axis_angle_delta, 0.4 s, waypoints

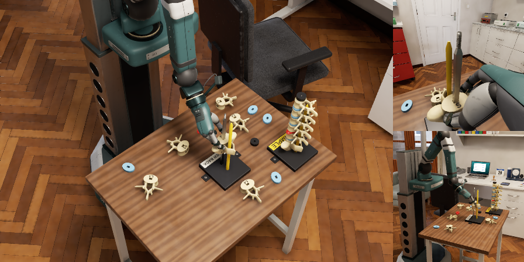R 530 -57 906, 47 38 -79, 65 -76 2, 24, tips 14 20 124, 15 73 125, 6 45 62. Base. Camera 1213 -777 2183, -47 42 -78, 66 75 0

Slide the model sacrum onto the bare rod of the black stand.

position: 0.0 0.0 -6.5; rotation: 0.73 -0.29 0.62 0.2; gripper: 0.9; thumb: 0.2 1.8 -0.4; index: 0.3 -2.0 -0.5; middle: 0.0 0.0 0.0
base: 0.0 0.0 0.0
